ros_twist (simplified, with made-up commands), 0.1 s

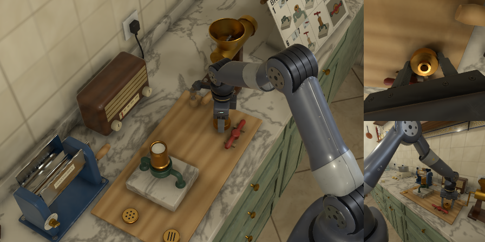R 545 -191 33, 0 1 -100, 45 -89 -1, 58. Base. Camera 15 715 1296, 39 -51 -77, -83 -56 -5

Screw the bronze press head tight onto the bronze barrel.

twist: {linear: {x: 0.008, y: 0.067, z: 0.167}, angular: {x: 0.01, y: -0.03, z: 1.06}}
gripper: {position: 0.048}
cmd_vel: {linear: {x: 0.000, y: 0.000}, angular: {z: 0.00}}
